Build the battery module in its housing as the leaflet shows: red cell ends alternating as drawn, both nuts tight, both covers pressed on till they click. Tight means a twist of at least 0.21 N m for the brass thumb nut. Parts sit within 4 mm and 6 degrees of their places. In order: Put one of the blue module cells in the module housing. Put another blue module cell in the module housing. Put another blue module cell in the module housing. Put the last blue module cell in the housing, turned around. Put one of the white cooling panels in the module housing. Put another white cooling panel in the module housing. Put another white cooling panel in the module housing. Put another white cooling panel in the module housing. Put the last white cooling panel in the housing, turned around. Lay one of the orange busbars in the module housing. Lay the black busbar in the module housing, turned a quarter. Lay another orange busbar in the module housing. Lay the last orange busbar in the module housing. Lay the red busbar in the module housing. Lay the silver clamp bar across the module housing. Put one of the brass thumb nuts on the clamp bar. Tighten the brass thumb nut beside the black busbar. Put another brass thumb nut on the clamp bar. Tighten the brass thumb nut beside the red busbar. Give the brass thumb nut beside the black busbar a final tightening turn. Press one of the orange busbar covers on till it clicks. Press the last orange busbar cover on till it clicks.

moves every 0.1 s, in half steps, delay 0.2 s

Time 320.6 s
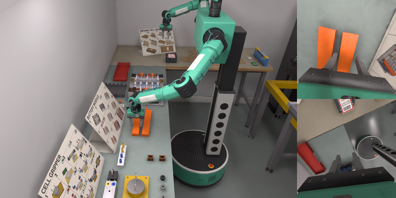C533 R544674787500600500597500475037e629600819 L482755560500600500400500503057e552651521

L503512499
L503504499500498500500
hold
hold
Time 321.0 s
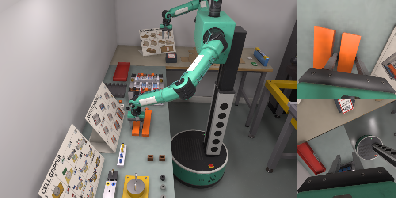C533 R544674787500600500597500475037e629600819 L482758561500600500400500502057e551653522

L503498499500500500476
hold
hold
hold
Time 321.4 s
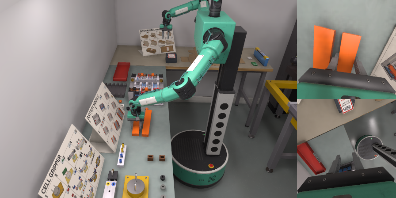C533 R544674788500600500597500475037e629600819 L482758561500600500400500502045e551653522

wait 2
L503468499
L503434499
L500400500
L501382504500504500500
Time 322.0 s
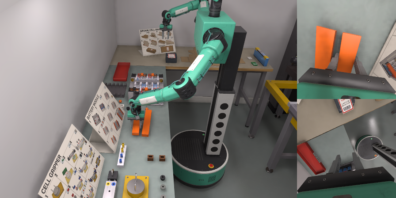C533 R543674787500600500597500475037e629600819 L482752560500600499400500502045e552650520

L503376516500510500500e506448477
L503380535500516500500e496450486
L502400564501532498500e482468503
L502424591501546498500
